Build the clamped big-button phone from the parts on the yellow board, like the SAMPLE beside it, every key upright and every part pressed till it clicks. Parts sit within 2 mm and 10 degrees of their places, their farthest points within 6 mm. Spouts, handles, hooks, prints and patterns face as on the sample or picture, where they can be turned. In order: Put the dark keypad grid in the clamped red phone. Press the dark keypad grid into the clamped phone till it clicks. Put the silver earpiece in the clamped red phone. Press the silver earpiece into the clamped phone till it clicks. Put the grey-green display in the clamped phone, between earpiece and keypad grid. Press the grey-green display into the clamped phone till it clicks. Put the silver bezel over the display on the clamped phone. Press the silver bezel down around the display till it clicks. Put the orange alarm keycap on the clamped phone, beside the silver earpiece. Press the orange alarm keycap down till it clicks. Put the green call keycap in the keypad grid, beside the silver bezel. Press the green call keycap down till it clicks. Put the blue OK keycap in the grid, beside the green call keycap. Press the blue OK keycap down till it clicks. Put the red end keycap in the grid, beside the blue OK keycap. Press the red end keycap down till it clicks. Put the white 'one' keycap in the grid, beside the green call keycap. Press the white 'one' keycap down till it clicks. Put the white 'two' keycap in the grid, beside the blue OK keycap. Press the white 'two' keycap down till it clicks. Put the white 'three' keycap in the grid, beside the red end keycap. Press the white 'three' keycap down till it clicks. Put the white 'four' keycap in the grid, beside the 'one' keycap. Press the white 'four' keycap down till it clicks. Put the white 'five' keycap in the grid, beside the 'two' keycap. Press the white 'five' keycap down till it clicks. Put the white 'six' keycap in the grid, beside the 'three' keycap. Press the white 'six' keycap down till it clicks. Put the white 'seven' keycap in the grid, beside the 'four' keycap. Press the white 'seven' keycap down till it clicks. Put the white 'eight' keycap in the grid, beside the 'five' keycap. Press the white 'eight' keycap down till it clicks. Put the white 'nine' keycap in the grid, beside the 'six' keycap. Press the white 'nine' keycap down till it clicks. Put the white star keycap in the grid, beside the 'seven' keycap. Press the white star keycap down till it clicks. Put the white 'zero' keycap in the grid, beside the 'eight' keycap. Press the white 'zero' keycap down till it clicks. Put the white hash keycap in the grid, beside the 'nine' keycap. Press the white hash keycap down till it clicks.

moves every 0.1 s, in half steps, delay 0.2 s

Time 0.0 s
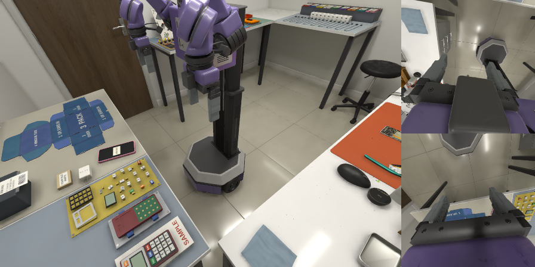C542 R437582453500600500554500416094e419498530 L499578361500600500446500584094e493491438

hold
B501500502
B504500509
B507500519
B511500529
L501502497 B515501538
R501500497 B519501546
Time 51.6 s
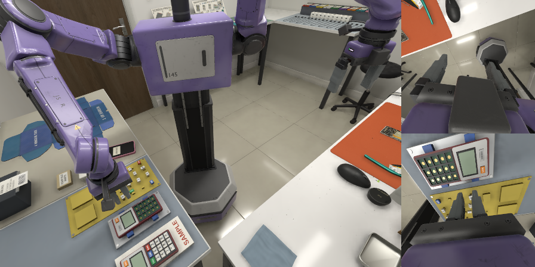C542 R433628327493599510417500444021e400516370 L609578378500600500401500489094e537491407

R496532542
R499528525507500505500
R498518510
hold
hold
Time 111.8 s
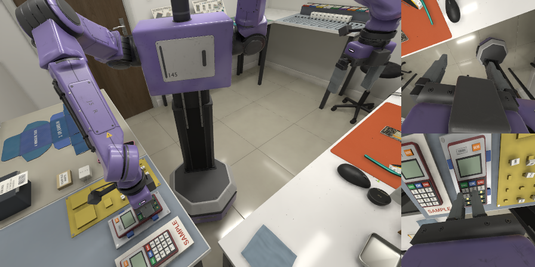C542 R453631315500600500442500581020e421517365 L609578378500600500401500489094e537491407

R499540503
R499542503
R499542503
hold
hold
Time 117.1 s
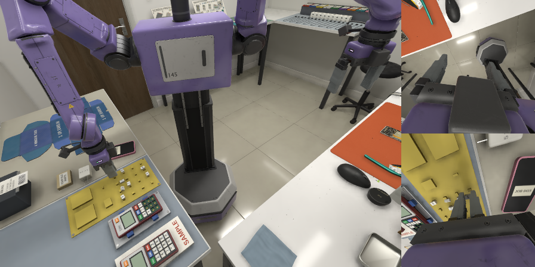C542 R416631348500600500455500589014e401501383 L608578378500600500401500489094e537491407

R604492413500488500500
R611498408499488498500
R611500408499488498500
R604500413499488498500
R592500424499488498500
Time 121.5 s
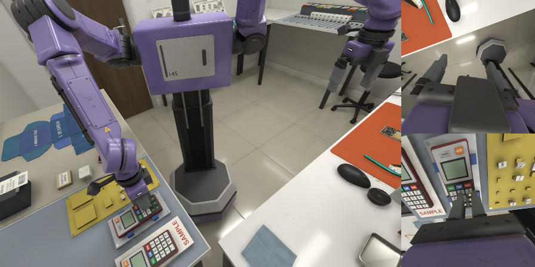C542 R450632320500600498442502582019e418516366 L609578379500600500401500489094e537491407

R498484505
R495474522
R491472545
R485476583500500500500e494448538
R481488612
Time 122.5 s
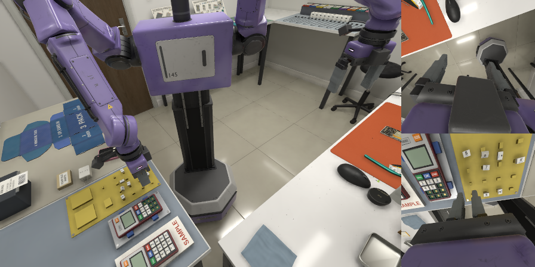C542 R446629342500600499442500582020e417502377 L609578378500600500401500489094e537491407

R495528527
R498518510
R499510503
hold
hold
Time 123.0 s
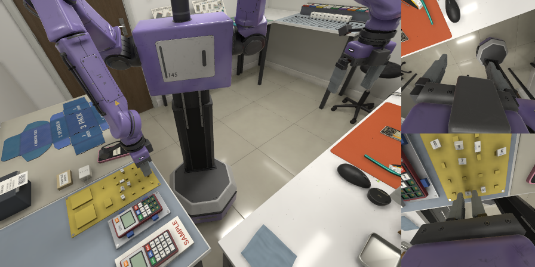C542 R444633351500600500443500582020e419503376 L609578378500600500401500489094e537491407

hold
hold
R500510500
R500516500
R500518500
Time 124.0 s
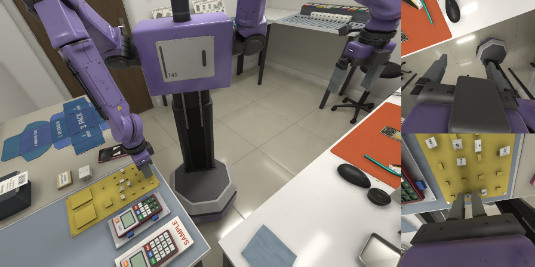C542 R444637351500600500443500582020e421504375 L609578378500600500401500489094e537491407

hold
hold
hold
hold
R500500500500500500496
R500500500500500500505
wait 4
R500486500
R501472497
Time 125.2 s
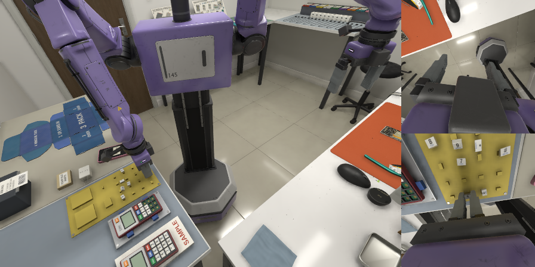C542 R444637351500600500443500582014e421505374 L609578378500600500401500489094e537491407

R504458480
R507456459
R513460422e478506495
R518472395500498500500
R520484378
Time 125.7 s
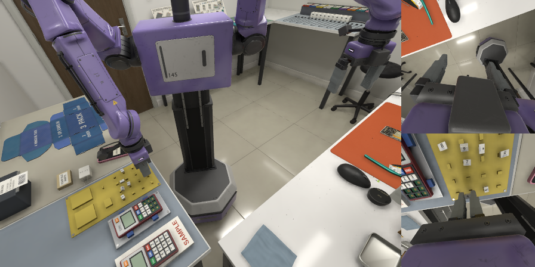C542 R445630345500600500443500582014e416503377 L609578378500600500401500489094e537491407

R521492380
R518502400
R513510427
R507518456
R504520476
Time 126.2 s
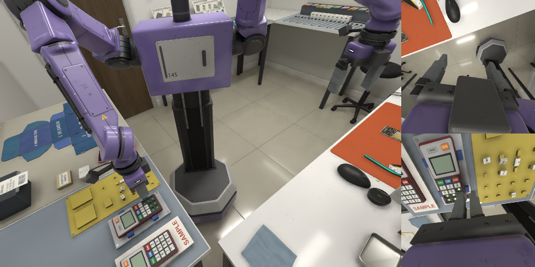C542 R449628324500600501442500581014e416511369 L609578378500600500401500489094e537491407

hold
hold
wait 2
R500504500
R500508500
R500510500
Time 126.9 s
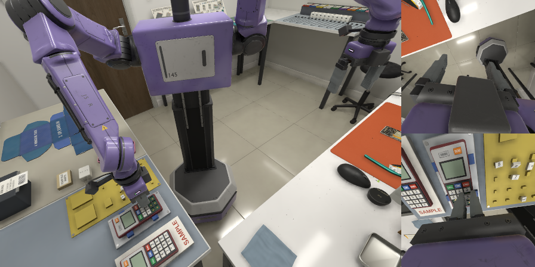C542 R449631321500600500442500581014e417514367 L609578378500600500401500489094e537491407

R500512500
hold
hold
hold
hold
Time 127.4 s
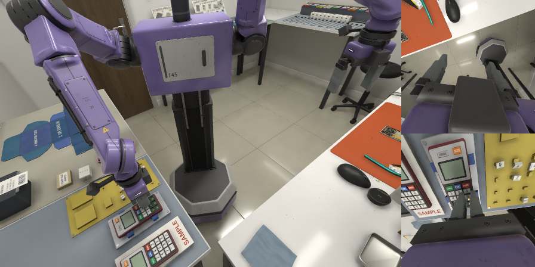C542 R449632321500600500442500582014e417515366 L609578378500600500401500489094e537491407

R500500500
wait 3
R500500500500500500510
R500500500500500500506
hold
hold
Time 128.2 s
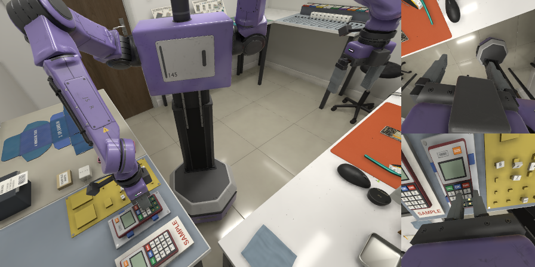C542 R449632321500600500442500582020e417515366 L609578378500600500401500489094e537491407

R500498500
R500494500
R496490506
R490490516
R485496523
R486510518
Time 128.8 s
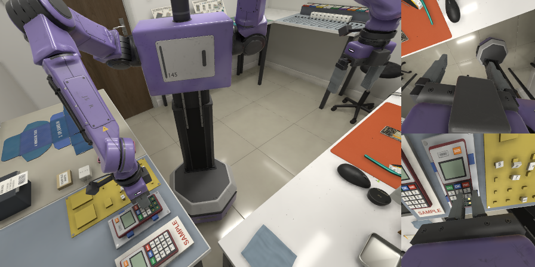C542 R449631321500600500442500582020e416514367 L609578378500600500401500489094e537491407

R492524511
R497538504
R498540501
R498540501
R498540501
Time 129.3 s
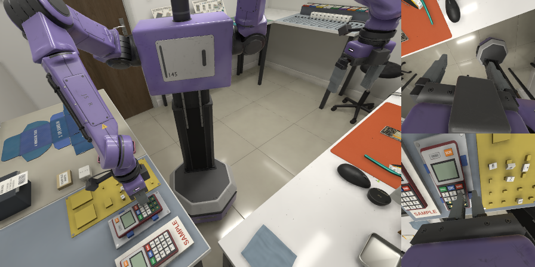C542 R447632324500600498442502582020e416514367 L609578379500600500401500489094e537490407

hold
R498540501
hold
R498538501
R498516501
R498488501
R489476510507502501500
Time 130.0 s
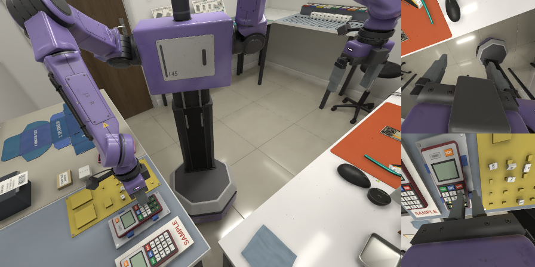C542 R447632324501600497442503581020e416513368 L609578379500600499401500489094e537491407

R478470522504504500500
R459474544503510501500
R442484564500514500500e473460536
R430496570500516500500
R427502569500518500500
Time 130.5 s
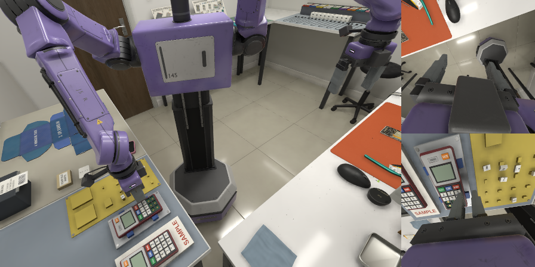C542 R443629327500600500444500583020e411508372 L609578378500600500401500489094e537491407

R440512559500516500500
R454524547501512502500
R470530530
R484530517
R493520508502502499500
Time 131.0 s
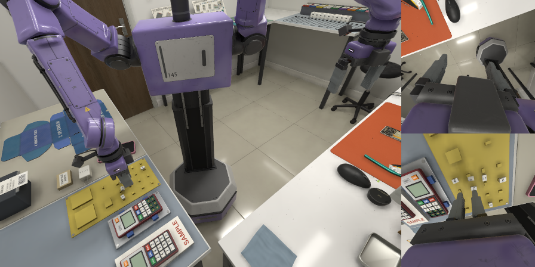C542 R431630339500600499454501589020e408504377 L608578378500600500401500489094e537490407

hold
R500504500
hold
hold
hold
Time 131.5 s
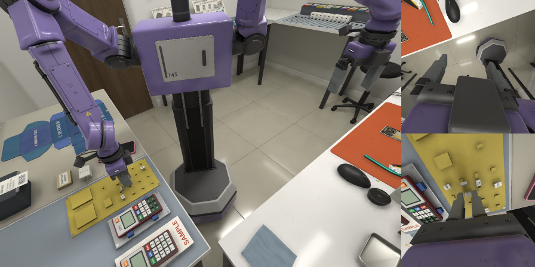C542 R430634341500600500455500589020e407505375 L609578378500600500401500489094e537490407

R500510500
R500516500
R498518501
R500514500
hold
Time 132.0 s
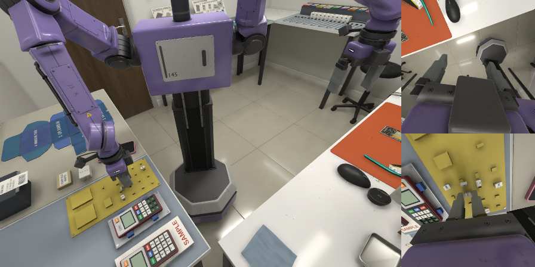C542 R430635341500600500455500589020e408507374 L609578378500600500401500489094e537490407

R500504500
hold
R500500500498500501490
hold
hold
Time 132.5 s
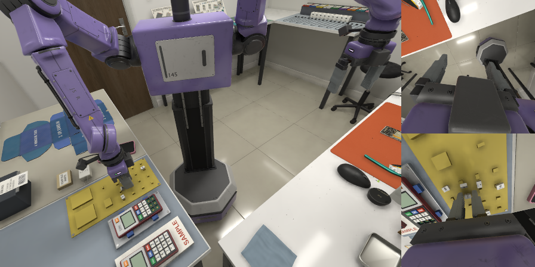C542 R430637341500600500455500589020e408507374 L609578378500600500401500489094e537490407

hold
R498500501500500500496
R498500501500500500505
hold
hold
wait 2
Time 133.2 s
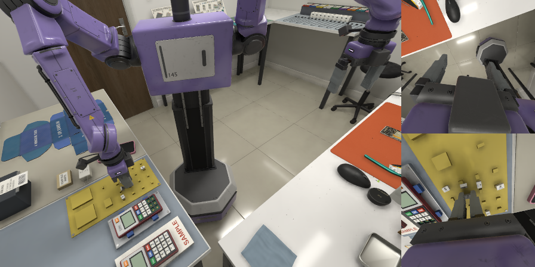C542 R430637341500600500455500589014e409507374 L609578378500600500401500489094e537490407

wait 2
R500486500
R504472498
R514458488500498500500
R528456475500496500500
R549462454502492499500
R568470435502488499500
R586482417500486500500e541528466
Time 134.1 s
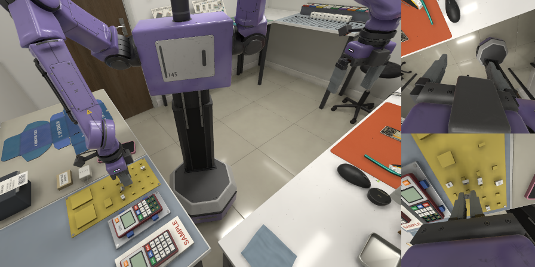C542 R432631339500600499454500589014e408505376 L609578378500600500401500489094e537490407

R594492411500486500500e555538457
R594496414500486500500
R587500424499488498500
R568506440499490498500
R548512456499492498500
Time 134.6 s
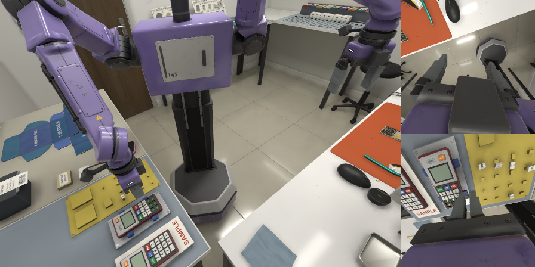C542 R449627323499600501446499584014e417512368 L609578378500600500401500489094e537491407

R527518473
R515518486
R506514495
hold
hold
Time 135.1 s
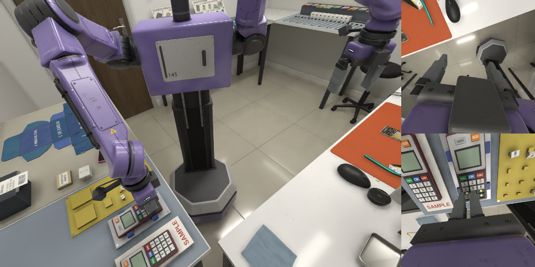C542 R457630316500600501442500581014e421518364 L609578378500600500401500489094e537491407

hold
R500504500
R500508500
R500512500
R500512500
hold
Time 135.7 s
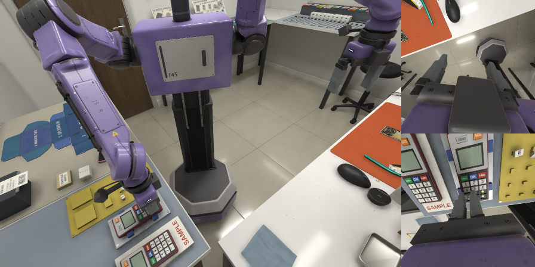C542 R457631315500600500442500581014e421518364 L609578378500600500401500489094e537491407

hold
hold
R500504500500500500500
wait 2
R500500500
hold
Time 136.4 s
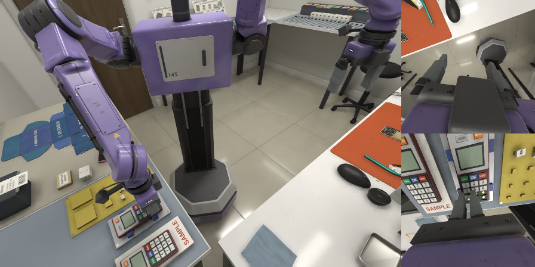C542 R457632315500600500442500581014e422519364 L609578378500600500401500489094e537491407

hold
hold
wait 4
R500500500500500500510
R500500500500500500506
hold
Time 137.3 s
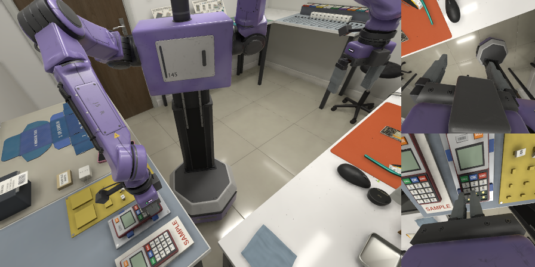C542 R457632315500600500442500581015e422519364 L609578378500600500401500489094e537491407

hold
hold
R500494500
R497490504
R491488513
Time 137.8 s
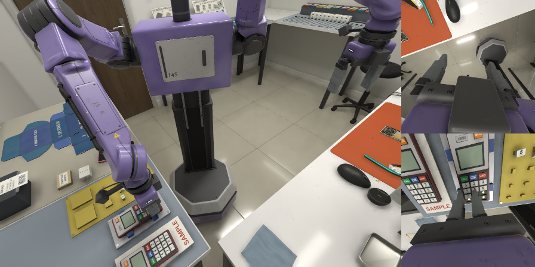C542 R457632315500600500442500581020e422519364 L609578378500600500401500489094e537491407

R486494520
R486508520
R490522512
R496536504
R500540500
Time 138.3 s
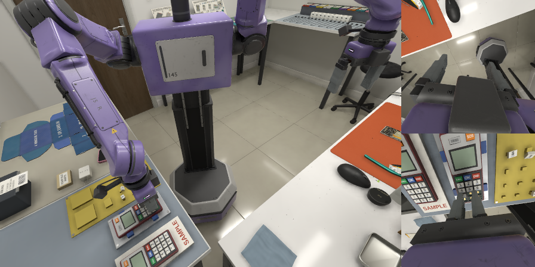C542 R455632318500600500442500581020e420517365 L609578378500600500401500489094e537491407

R498542501
hold
R498540501
hold
hold
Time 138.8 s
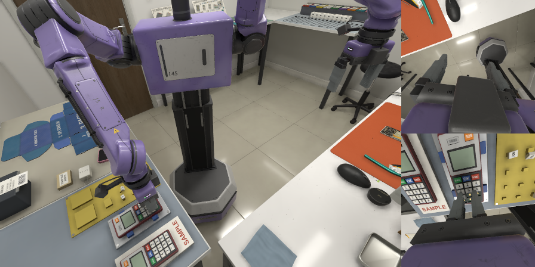C542 R455632318499600498442501581020e421517365 L609578379500600499401500489094e537490407

R498534501
R498510501
R496484502
R481476507504498498500
R461472515502496499500
R430476530500494500500
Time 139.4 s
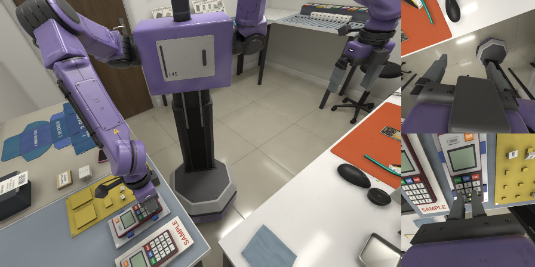C542 R455632318499600500442500581020e419516365 L609579378500600500401500489094e537491407

R407486541500490500500e439468530
R394496543500488500500e432472534
R395504541502488499500e434478533
R413516532502490499500
R435526526
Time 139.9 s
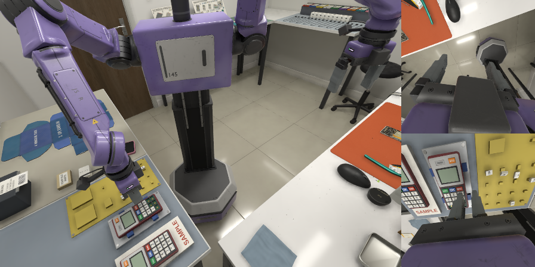C542 R440628324500600500437500578020e407510372 L609578378500600500401500489094e537491407

R461530517500496500500
R478528511
R491520504
hold
hold
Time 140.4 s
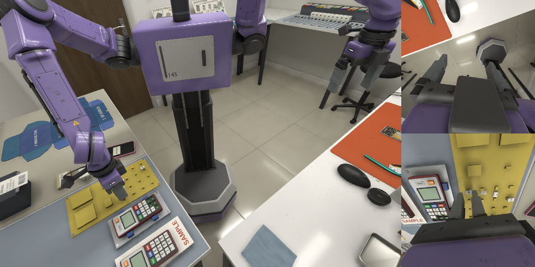C542 R429633328501600500434500575020e402512372 L609578378500600500401500489094e537491407

R500500500
hold
hold
R500508500
R500516500
R500520500
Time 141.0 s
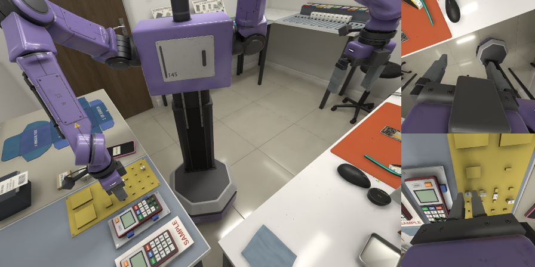C542 R429634328500600500434500575020e402512372 L609578378500600500401500489094e537491407

R500516500
hold
hold
hold
R500500500500500500490
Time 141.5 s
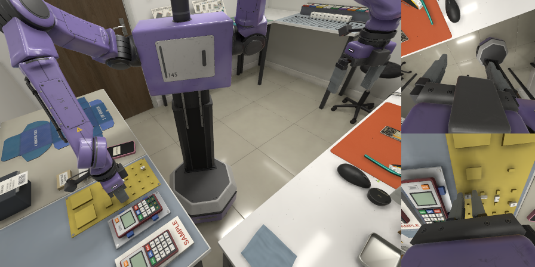C542 R429637328500600500434500575020e403513370 L609578378500600500401500489094e537491407

hold
hold
hold
hold
R500500500500500500496
R500500500500500500505
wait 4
R500486500
R502470499
R517458494500502500500
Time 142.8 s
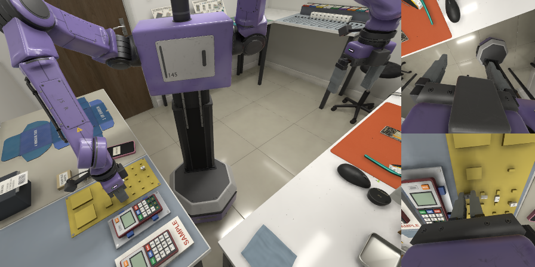C542 R429637328500600500434500575014e403513370 L609578378500600500401500489094e537491407

R537454489500504500500
R567462478500506500500
R592470466500510500500
R606482461500512500500
R607492463500512500500e575516472
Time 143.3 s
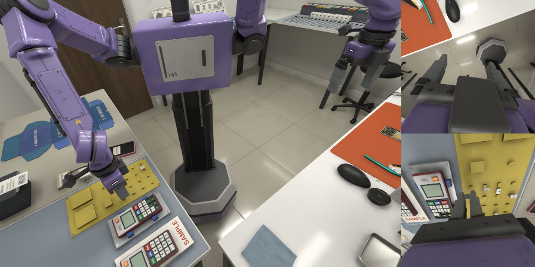C542 R435629326500600500436500577014e406510372 L608578378500600500401500489094e537491407

R588504470
R565512479500506500500
R540518487
R521520492
hold
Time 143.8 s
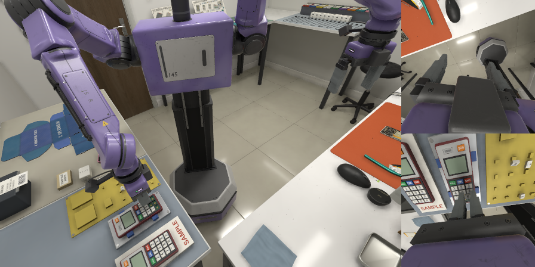C542 R453629320500600500441500581014e418514367 L609578378500600500401500489094e537490407

hold
R500502500
hold
hold
R500504500
R500508500
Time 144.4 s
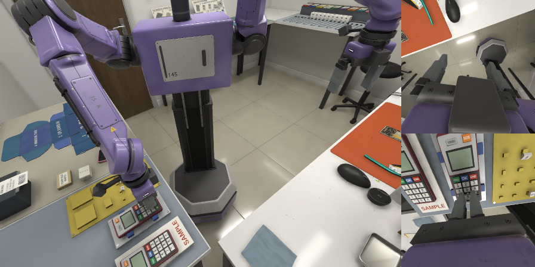C542 R455631319500600500442500581014e419516366 L609578378500600500401500489094e537490407

R500510500
R500510500
hold
R500504500
hold
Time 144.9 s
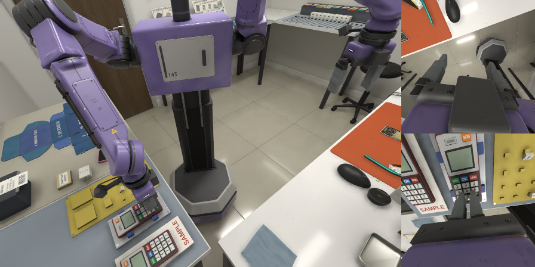C542 R455632319500600500442500581014e420516365 L609578378500600500401500489094e537490407

hold
R500500500
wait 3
R500500500500500500510
R500500500500500500506
hold
hold
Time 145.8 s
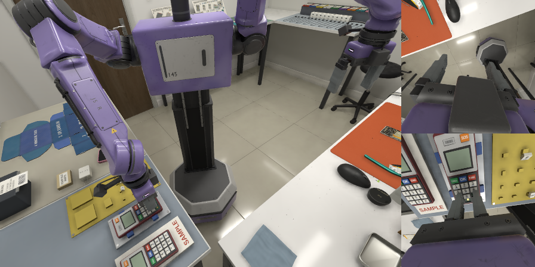C542 R454632319500600500442500581024e420516365 L608578378500600500401500489094e537490407

R501498497
R500492500
R496490504
R490490516
R484498521
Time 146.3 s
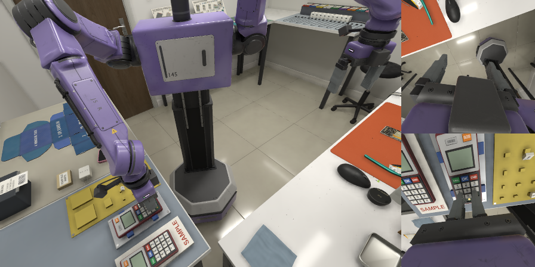C542 R455631319500600500441500581020e420516365 L609578378500600500401500489094e537490407

R487510520
R492524511
R497538504
R498542501
R498542501
